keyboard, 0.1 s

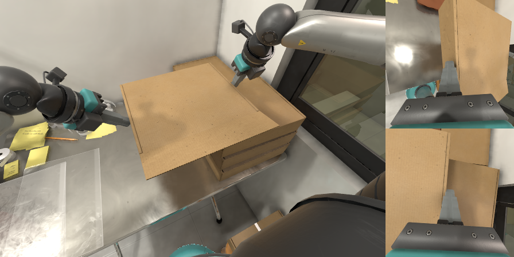R 136 327 458, -10 89 44, 91 -10 41, 0. L -181 337 303, 36 81 47, 75 -55 37, 0. Camera 670, 0 77 64, 100 0 0

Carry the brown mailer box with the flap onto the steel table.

R> a21 s9 L> a20 s9 j1
